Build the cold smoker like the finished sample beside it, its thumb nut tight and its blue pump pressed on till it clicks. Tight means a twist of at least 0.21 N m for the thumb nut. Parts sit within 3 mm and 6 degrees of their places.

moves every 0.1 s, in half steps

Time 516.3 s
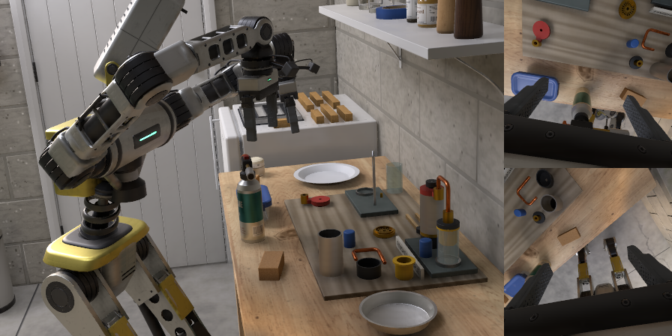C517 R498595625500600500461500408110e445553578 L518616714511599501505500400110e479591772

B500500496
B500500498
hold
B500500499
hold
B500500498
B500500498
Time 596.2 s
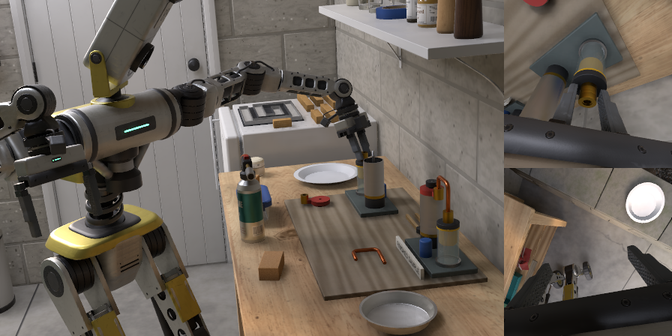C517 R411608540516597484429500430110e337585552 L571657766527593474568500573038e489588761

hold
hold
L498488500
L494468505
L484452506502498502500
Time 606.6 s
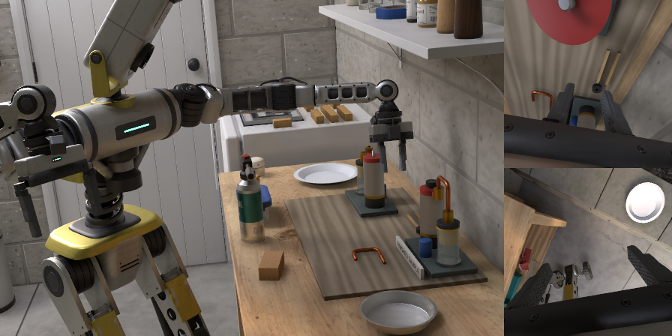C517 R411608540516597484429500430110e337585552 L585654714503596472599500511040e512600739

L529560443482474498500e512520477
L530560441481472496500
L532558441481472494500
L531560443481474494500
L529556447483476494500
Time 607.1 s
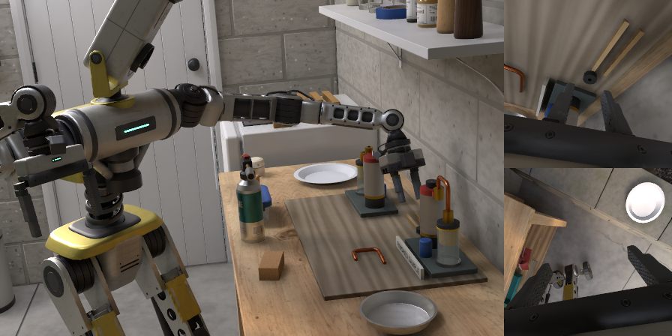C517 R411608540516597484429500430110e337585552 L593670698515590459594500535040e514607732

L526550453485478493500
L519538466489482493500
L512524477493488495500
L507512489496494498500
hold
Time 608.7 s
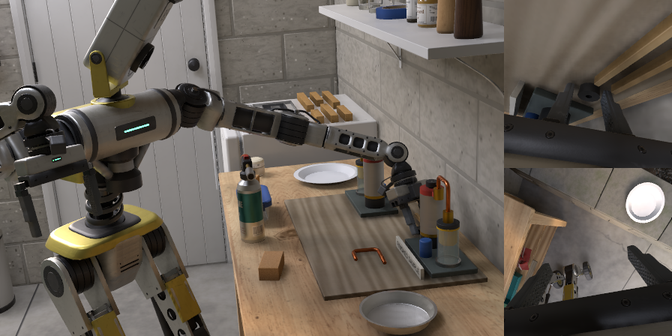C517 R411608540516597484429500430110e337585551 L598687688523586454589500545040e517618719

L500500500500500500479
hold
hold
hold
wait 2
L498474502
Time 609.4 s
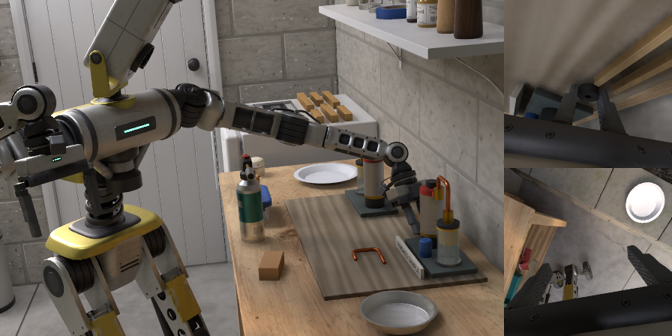C517 R411608540516597484429500430110e337585551 L598687688523586454589500545029e517618719

L497448508500498500500
L491424529500494500500
L483414548500490500500
L476412565500486500500
L471418571500484500500
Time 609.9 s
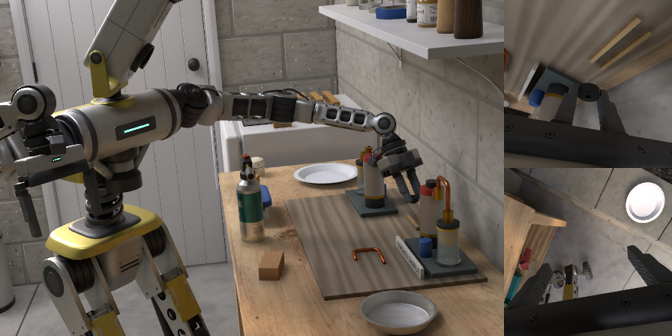C517 R411608540516597484429500430110e337585551 L594666700528586457585500553029e511606738

L471420573498482500500
L471422575498482500500
L472424579500482500500
L470428579500482500500
L469434577500482500500e452444539
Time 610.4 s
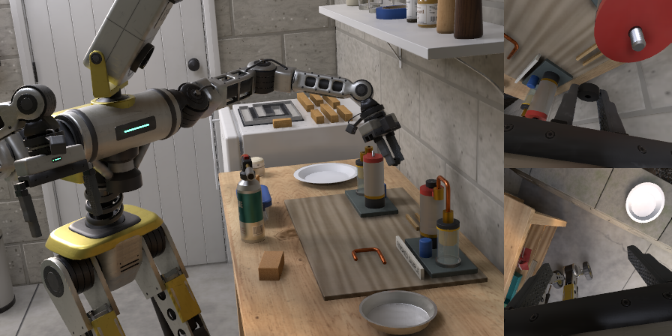C517 R411608540516597484429500430110e337585551 L586646720535586462574499567029e498587755

L473444573500484502500e455454529
L480460558500488502500
L486476538500492500500
L492488519
L497496508500498500500
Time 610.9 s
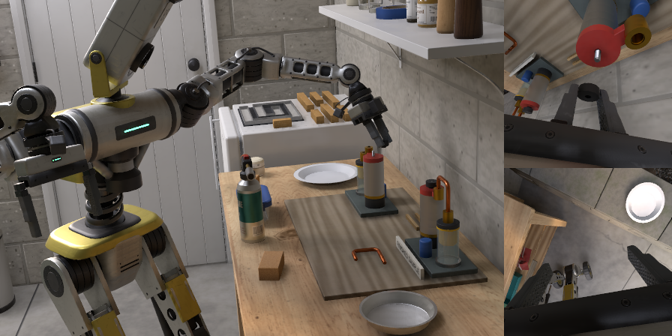C517 R411608540516597484429500430110e337585551 L581638732538586465568500573029e490579760

hold
hold
L491500509
L480500520
L472502525
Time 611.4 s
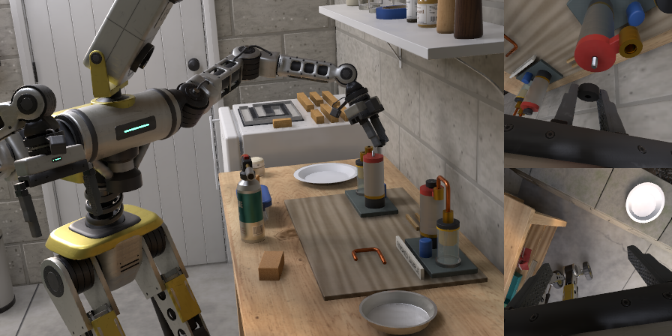C517 R411608540516597484429500430110e337585551 L579638735538586465568500573029e488577761

L472504525
L481510516
L493514509
L498514502
L500510500
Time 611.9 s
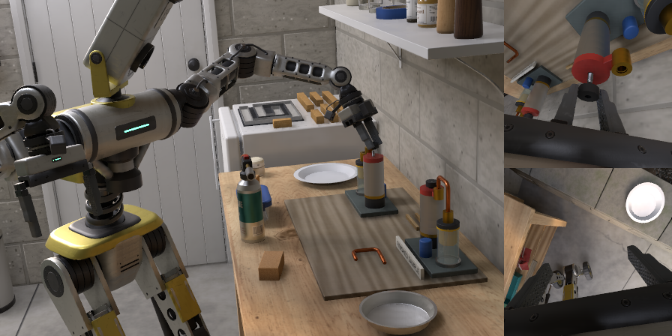C517 R411608540516597484429500430110e337585552 L575641738538586465568500573029e485576762

L500510500
L500510500
L500512500
L500514500
L502518498
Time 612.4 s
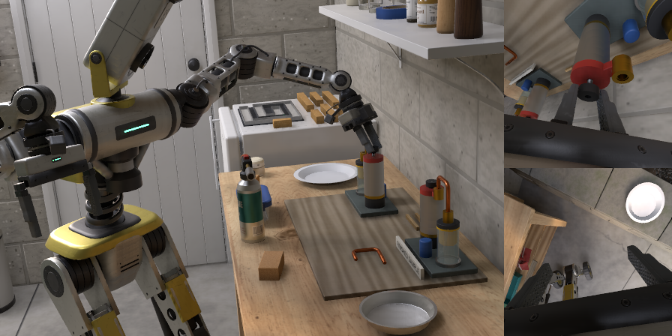C517 R411608540516597484429500430110e337585552 L575644738538586465568500573029e485576762

L500512500
hold
hold
hold
L502502500500500500510
hold
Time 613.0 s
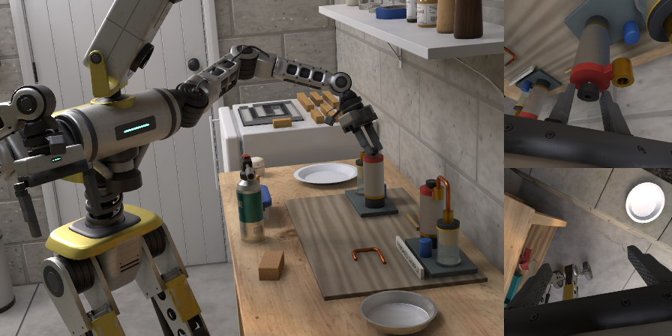C517 R411608540516597484429500430110e337585552 L575645738537586465568500573039e486577762

hold
L500500500
L500496500502500502500
L500490500509500507500
L498490500520502520500
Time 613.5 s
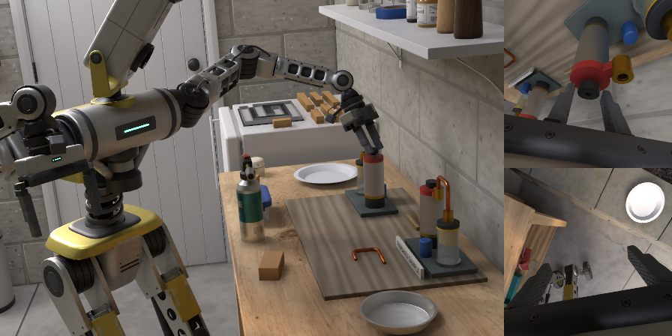C517 R411608540516597484429500430110e337585552 L575643738534589469568500573039e486576761

L496498500532502535500
L496506502538500542500
L497506506540498542500
L495508507531498533500
L494514505518498520500
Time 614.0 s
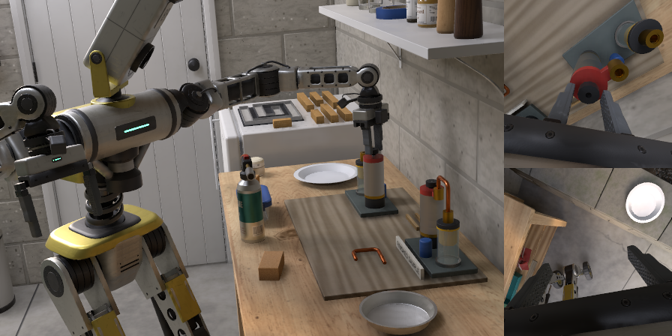C517 R411608540516597484429500430110e337585552 L574645738502600498568500573039e501590752

L498512502509500509500
hold
hold
hold
L500500500500470498500
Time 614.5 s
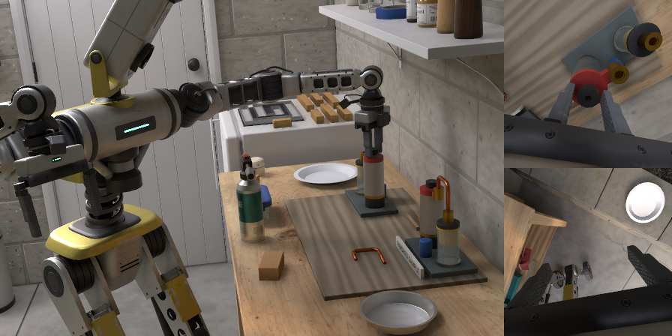C517 R411608540516597484429500430110e337585552 L574646739500600500566500575039e503593750

L500500500500452500481
L500500500500502500500
L500500498500570500500
L500500498500606500500
L500500498500614500500
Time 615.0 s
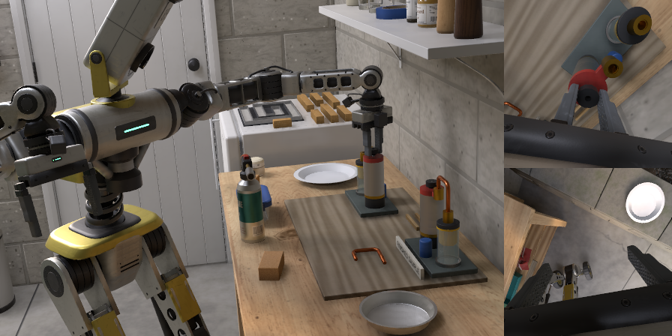C517 R411608540516597484429500430110e337585551 L574646739500600500589500545029e503593751

L500500500500614500500
L502500500500612500500
L502500500500612500500
L502500500500612500500
L502500500500612500500
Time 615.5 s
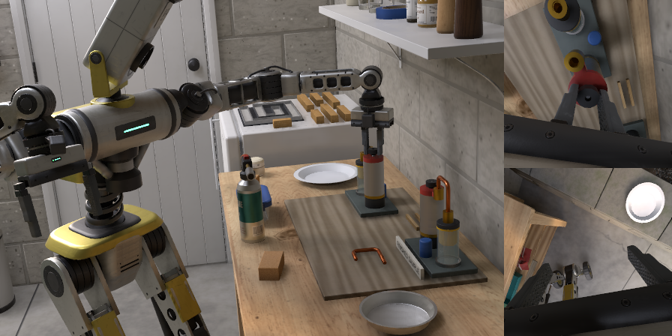C517 R411608540516597484429500430110e337585551 L574646739500600500584500446029e503593751

L502500500500612500500
L502500500500614500500
L502500498500614500500
L502500498500612500500
L502500498500612500500
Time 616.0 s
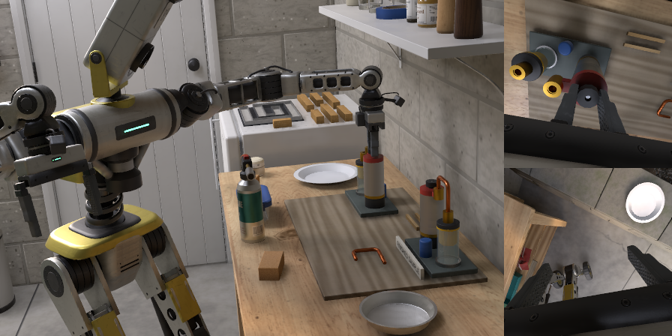C517 R411608540516597484429500430110e337585551 L574646739500600500496500400029e503593751

L502500498500612500500
L502500498500612500500
L502500498500612500500
L502500498500614500500
L502500498500614500500
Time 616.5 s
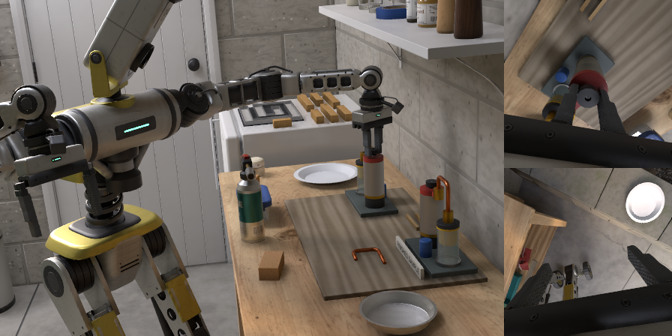C517 R411608540516597484429500430110e337585552 L574646739500600500412500452029e503593751

L502500498500612500500
L502500498500612500500
L502500498500612500500
L502500498500614500500
L502498498500614500500
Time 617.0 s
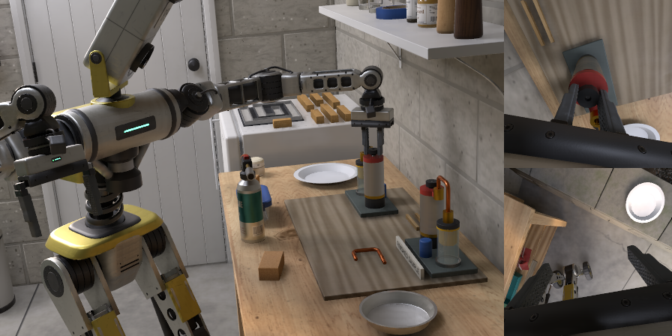C517 R411608540516597484429500430110e337585552 L574646739500600500414500551029e503593750

L502498498500612500500
L502498498500612498500
L500498498500612500500
L500498498500606500500
L500498498500568500500
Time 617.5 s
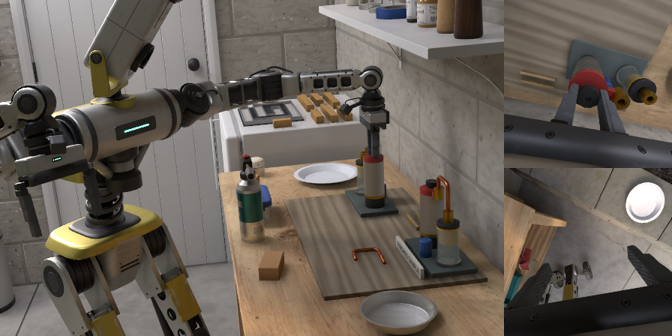C517 R411608540516597484429500430110e337585552 L574646739500600500494500600029e503593750

hold
hold
hold
L500498498500454500510
L500498498500408500500
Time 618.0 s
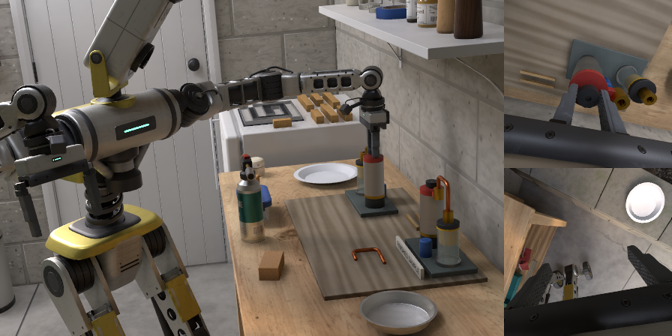C517 R411608540516597484429500430110e337585551 L574646739500600500477500597039e503593750

L500498498500388500500
L500500500500386500500
L500502502500388500500
L500500502500388500500
L500500500500388500500
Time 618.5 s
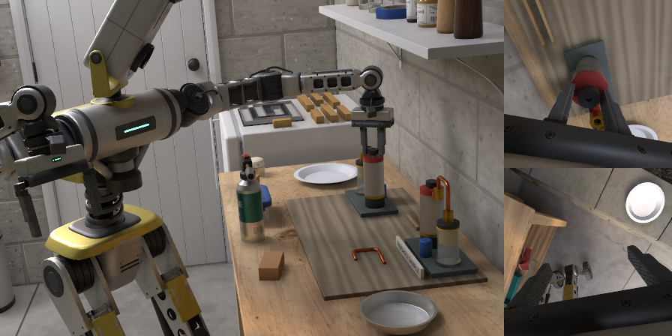C517 R411608540516597484429500430110e337585552 L574646739500600500405500530039e503593750

L500500500500388500500
L500500500500388500500
L500500500500386500500
L500500500500386500500
L500500500500388500500
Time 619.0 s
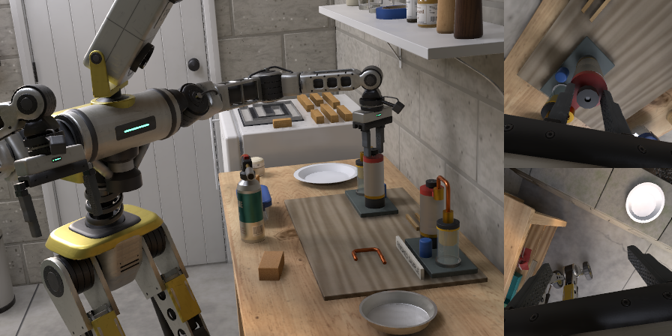C517 R411608540516597484429500430110e337585552 L574646739500600500426500433039e503593751

L500500500500388500500
L500500500500388500500
L500500500500388500500
L500500500500388500500
L500500500498388500500
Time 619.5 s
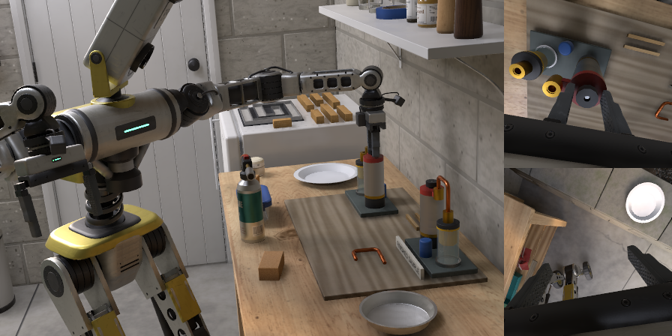C517 R411608540516597484429500430110e337585552 L574646739500600500519500402039e503594750

L500500500498388500500
L500500500500388500500
L500500500500388500500
L500500500500388500500
L500500500500388500500
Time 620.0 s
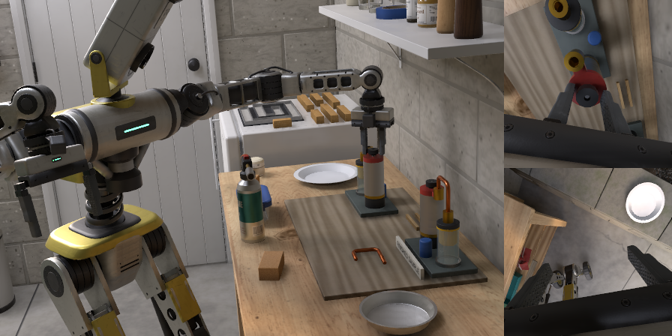C517 R411608540516597484429500430110e337585552 L574646739500600500594500466039e503594750

L500500500500388500500
L500500500500386500500
L500500500500386500500
L500500500500388500500
L500500500500388500500
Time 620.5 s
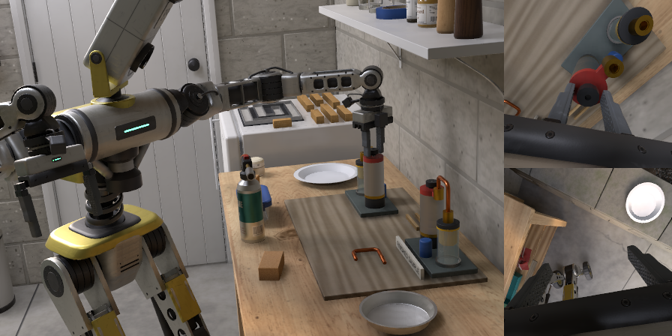C517 R411608540516597484429500430110e337585552 L574646739500600500577500564039e503594750

L500500500500404500481
L500500500500480500500
L498500500500562500500
L498500500500604500500
L500500500500612500500
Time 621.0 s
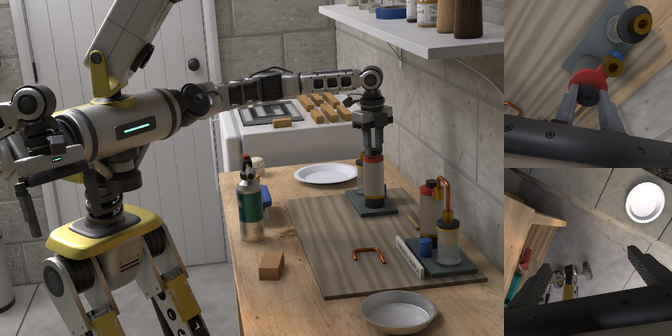C517 R411608540516597484429500430110e337585552 L574646739500600500589500545029e503594750

L500500500500614500500
L500500500500612500500
L500500502500612500500
L502500502500612500500
L502500502500612500500
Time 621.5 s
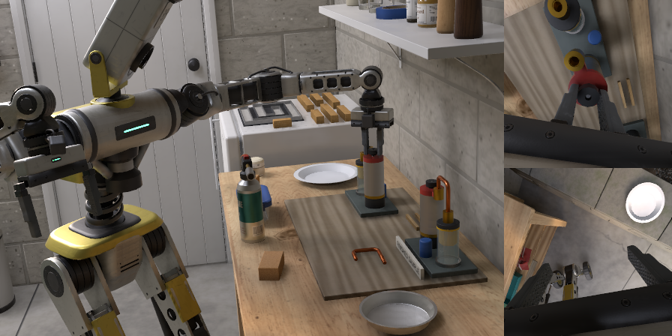C517 R411608540516597484429500430110e337585551 L574646739500600500584500446029e503594750

L502500502500612500500
L502500500500614500500
L502500500500614500500
L504500500500612500500
L504500500500612498500
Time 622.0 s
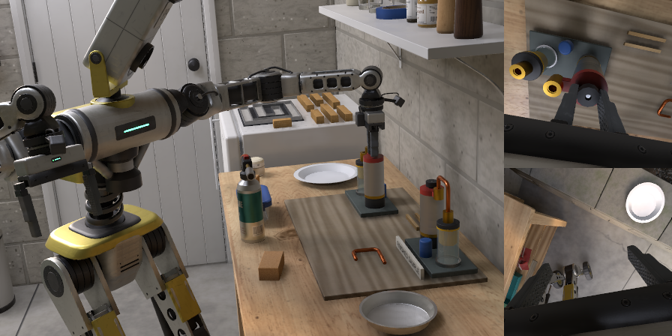C517 R411608540516597484429500430110e337585551 L574646739499600500496500400029e503594750

L504500500500612498500
L504498498500612500500
L504498498500612500500
L504498498500614498500
L504498496498614498500
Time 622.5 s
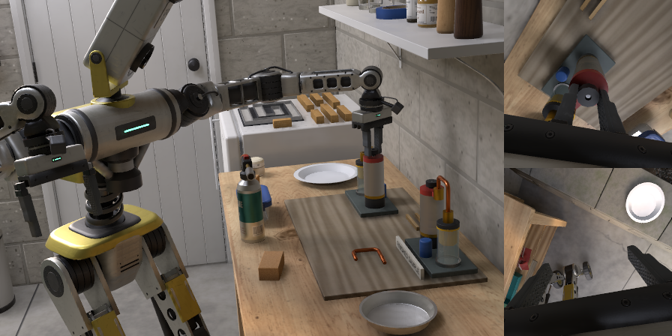C517 R411608540516597484429500430110e337585552 L574646739500600501412500452029e503593751

L504498496498612500500
L502498496498612500500
L502498496498612500500
L502498496498614500500
L500498496498614500500
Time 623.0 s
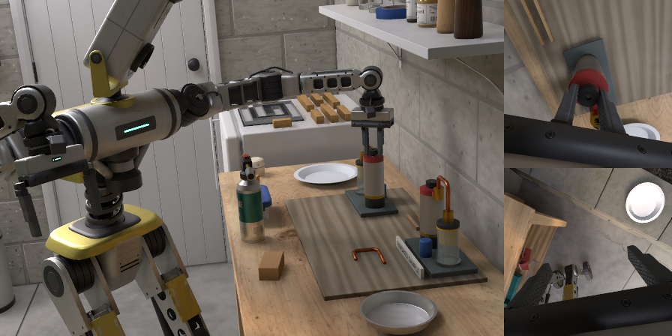C517 R411608540516597484429500430110e337585552 L574646739500600500414500551029e503594750

L500498496500612500500
L500498496500612500500
L500498496500612500500
L500498496500606500500
L498498496500568500500
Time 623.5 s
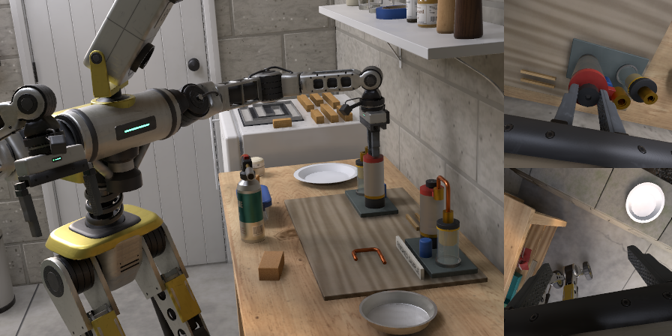C517 R411608540516597484429500430110e337585552 L574646739500600500494500600029e503593751

L498498498
L498498498500504502500
hold
hold
L498498498500454500510
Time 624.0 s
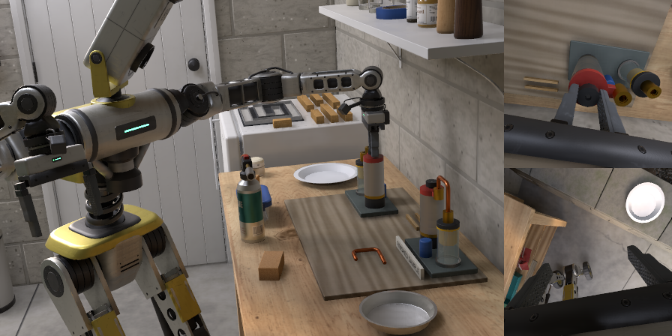C517 R411608540516597484429500430110e337585551 L574646739500600500496500600029e503594750

L498498498500408500500
L498498498500388500500
L500500500500386500500
L500500500500386500500
L500500500500386500500
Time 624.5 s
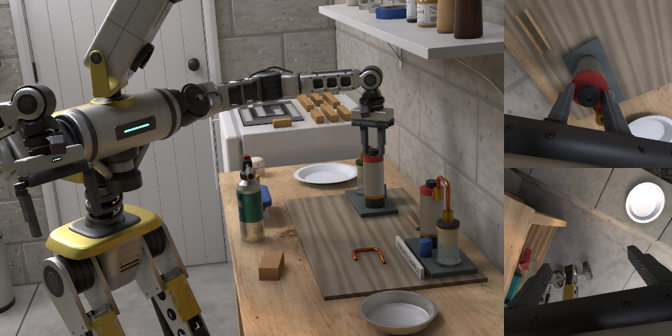C517 R411608540516597484429500430110e337585552 L574646739500600500413500549039e503594751

L500500500500388500500
L500500500498388500500
L500500500498388500500
L500500500500388500500
L500502500500388500500
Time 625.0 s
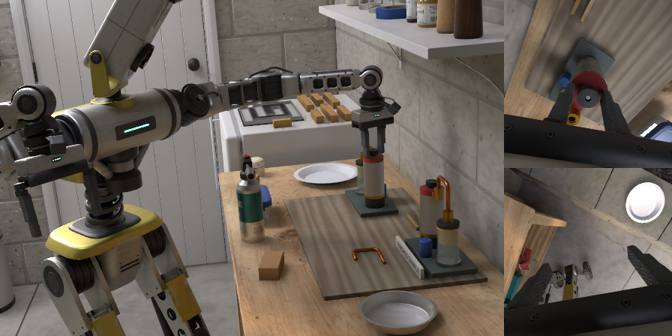C517 R411608540516597484429500430110e337585552 L574646739500600500413500450039e503594750

L500500500500388500500
L498500500500388500500
L500500500500386500500
L500500500500386500500
L500500500498388500500
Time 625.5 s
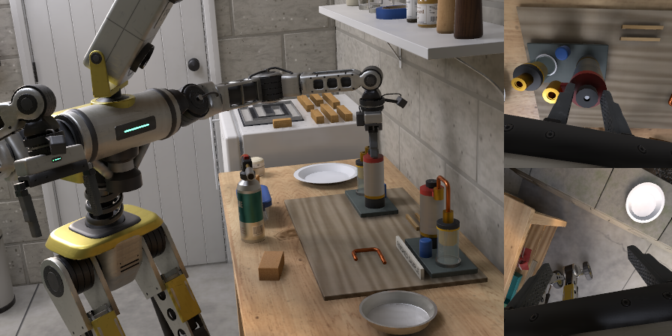C517 R411608540516597484429500430110e337585552 L574646739500600500499500400039e503594750

L500498500498388500500
L500498500500388500500
L500500500500388500500
L500500500500388500500
L500500500500388500500
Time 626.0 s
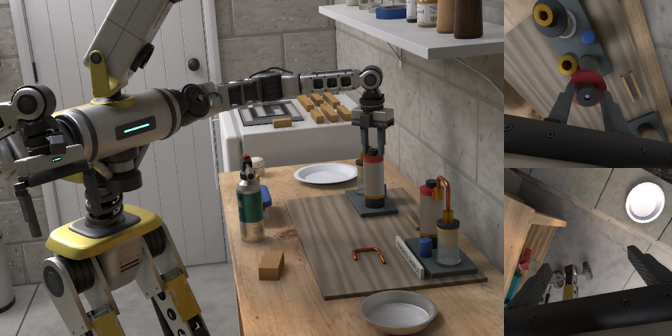C517 R411608540516597484429500430110e337585551 L574646739500600500586500448039e503594750

L500500500500388500500
L500500500500388500500
L500500500500386500500
L500502500500386500500
L500500500500388500500
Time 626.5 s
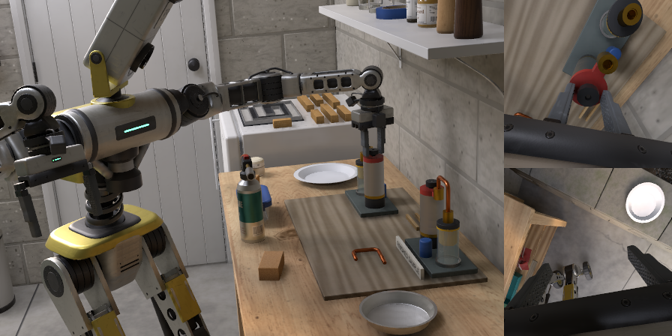C517 R411608540516597484429500430110e337585552 L574646739500600500588500548039e503594750

L500500500500388500500
L500500500500402500481
L500500500500480500500
L500500498500564500500
L500500500500604500500
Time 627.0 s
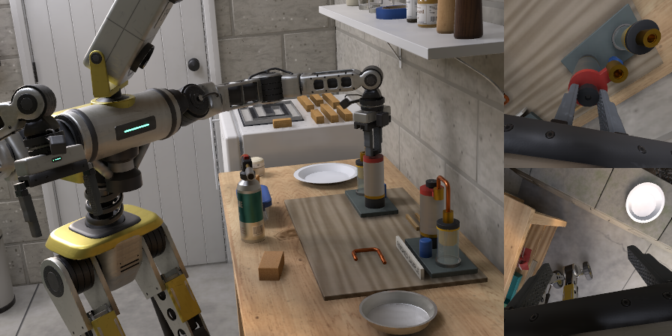C517 R411608540516597484429500430110e337585551 L574646739500600500578500562029e503595750

L500500500500612500500
L500500500500612500500
L500500500500612500500
L500500500500612500500
L502500500500614500500
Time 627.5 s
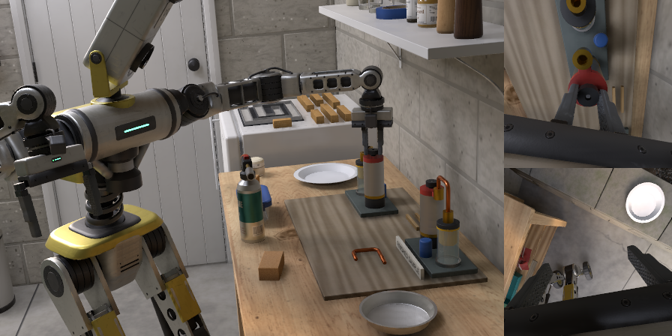C517 R411608540516597484429500430110e337585551 L574646739500600500594500465029e503594750

L502500500500614500500
L502500500500612500500
L502500500500612500500
L502500500500612500500
L502500500500612500500
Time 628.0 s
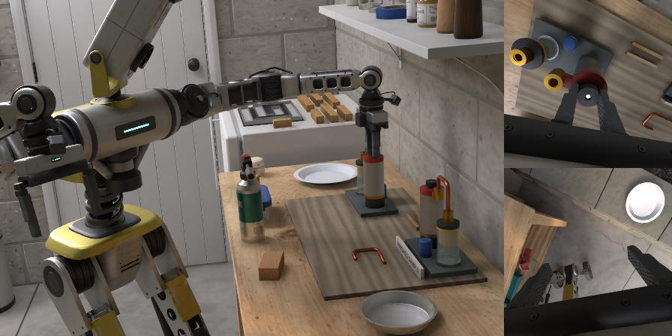C517 R411608540516597484429500430110e337585551 L574646739500600500518500402029e503594751

L502500500500612500500
L502500498500612500500
L502500498500614500500
L502498498500614500500
L502498498500612500500
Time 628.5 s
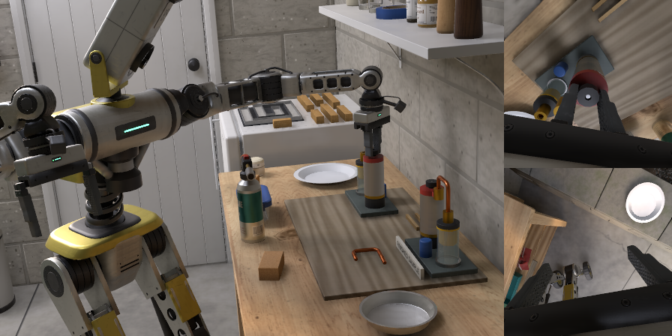C517 R411608540516597484429500430110e337585552 L574646739500600500424500435029e503594751

L502498498500612500500
L502498498500612500500
L502498498500612500500
L502498496500614500500
L502498496500614500500
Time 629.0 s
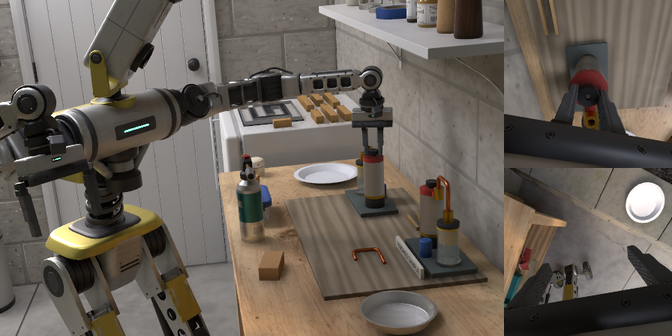C517 R411608540516597484429500430110e337585551 L574646739500600500405500532029e503594750

L502498496500612500500
L500498498500612500500
L500498498500612500500
L500498498500614500500
L500498498500606500500
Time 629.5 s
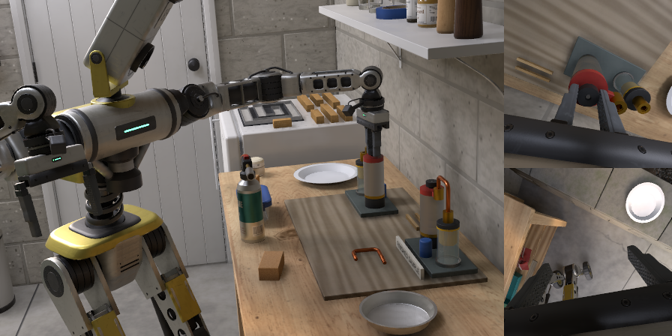C517 R411608540516597484429500430110e337585552 L574646739500600500479500598029e503594751

L500498498500566500500
L500498498500524500500
hold
hold
L500498498500454500510
